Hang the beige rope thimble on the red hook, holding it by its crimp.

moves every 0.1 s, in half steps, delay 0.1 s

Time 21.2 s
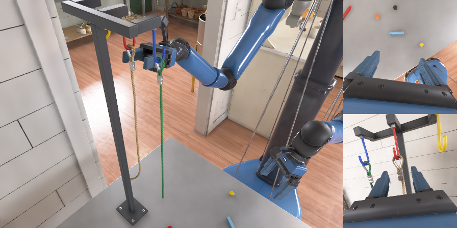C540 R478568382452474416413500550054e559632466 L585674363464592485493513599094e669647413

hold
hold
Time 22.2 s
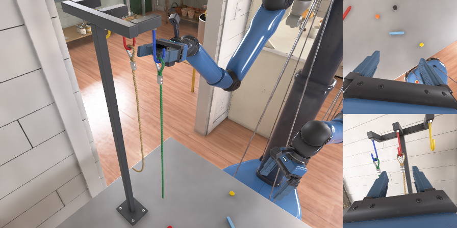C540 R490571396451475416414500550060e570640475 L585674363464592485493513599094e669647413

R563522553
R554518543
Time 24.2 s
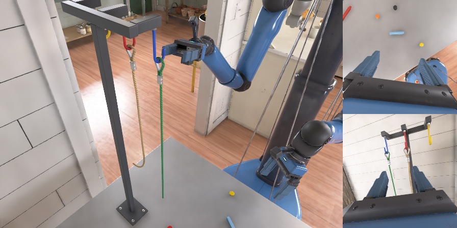C540 R502576407452474416413500550060e582646483 L585674363464592485493513599094e669647413

hold
hold
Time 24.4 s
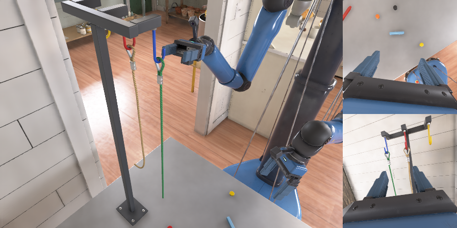C540 R502576407452474416413500550060e582646483 L585674363464592485493513599094e669647413

hold
hold
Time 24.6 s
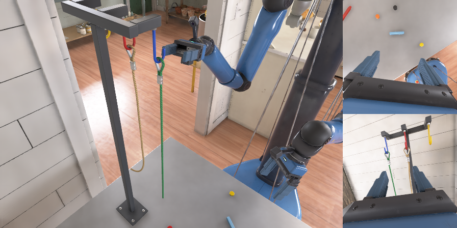C540 R502576407452474416413500550060e582646483 L585674363464592485493513599094e669647413

hold
hold
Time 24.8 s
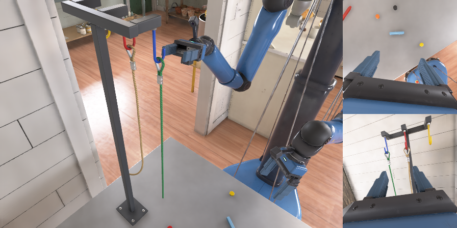C540 R502576407452474416413500550060e582646483 L585674363464592485493513599094e669647413

hold
hold
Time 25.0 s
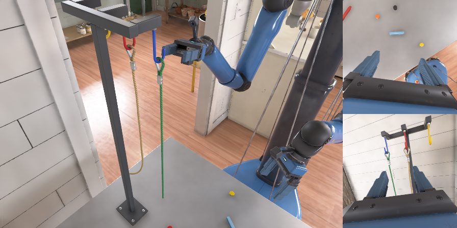C540 R502576407452474416413500550060e582646483 L585674363464592485493513599094e669647413

hold
hold
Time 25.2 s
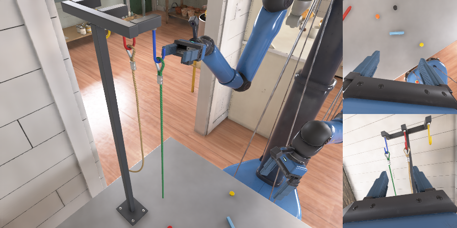C540 R502576407452474416413500550060e582646483 L585674363464592485493513599094e669647413

hold
hold
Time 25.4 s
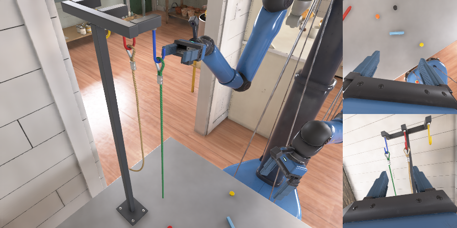C540 R502576407452474416413500550060e582646483 L585674363464592485493513599094e669647413

hold
hold
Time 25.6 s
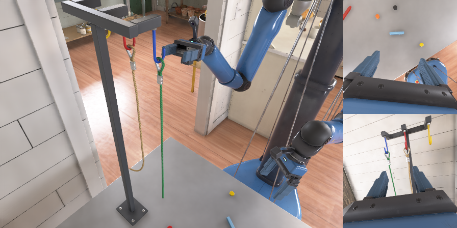C540 R502576407452474416413500550060e582646483 L585674363464592485493513599094e669647413

hold
hold
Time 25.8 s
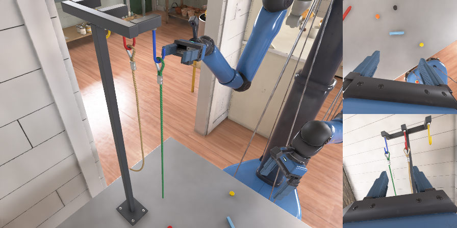C540 R502576407452474416413500550060e582646483 L585674363464592485493513599094e669647413

hold
hold
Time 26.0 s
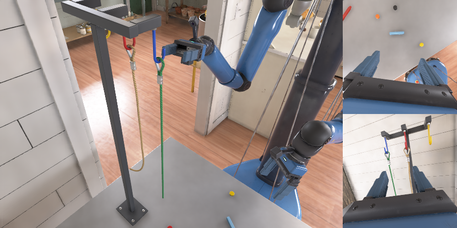C540 R502576407452474416413500550060e582646483 L585674363464592485493513599094e669647413

hold
hold
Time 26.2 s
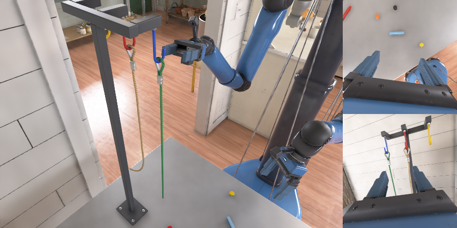C540 R502576407452474416413500550060e582646483 L585674363464592485493513599094e669647413

done
